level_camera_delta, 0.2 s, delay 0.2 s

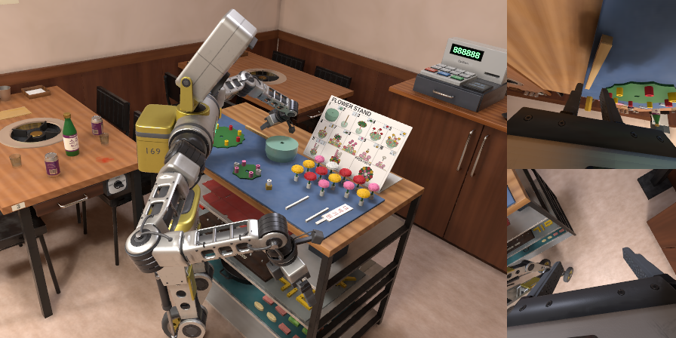R 163 781 795, 38 91 20, 46 0 -89, 110. L 127 929 1997, -49 70 51, -72 0 -69, 32. Base. Camera 1000, 4 51 86, 100 -7 0

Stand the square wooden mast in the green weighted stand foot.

L500523502499501500500 B500500500
